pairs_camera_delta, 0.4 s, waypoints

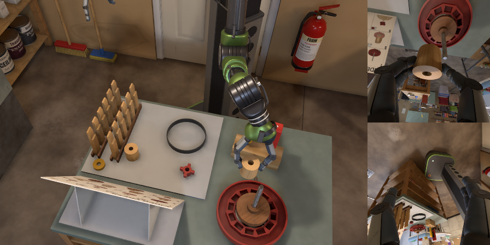R -395 -533 1662, 29 66 69, 67 -65 35, 126, tips 0 -75 146, 12 74 147, -12 74 147. L 204 126 1070, -15 88 46, 97 21 -8, 44, tips 0 31 145, 12 -30 146, -12 -31 147. Base. Camera 1233, 0 -60 -80

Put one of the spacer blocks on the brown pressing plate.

R: position x=+0 y=+0 z=+0 index index_x=+0 index_y=+0 index_z=+0 | L: position x=+39 y=+40 z=-14 rotation rx=-0.4 ry=-3.4 rz=-4.6 grip=-15 thumb thumb_x=+0 thumb_y=-16 thumb_z=-4 index index_x=+0 index_y=+13 index_z=-3 middle middle_x=+0 middle_y=+14 middle_z=-3 | base forward=+0 left=+0 turn_left=+0.0
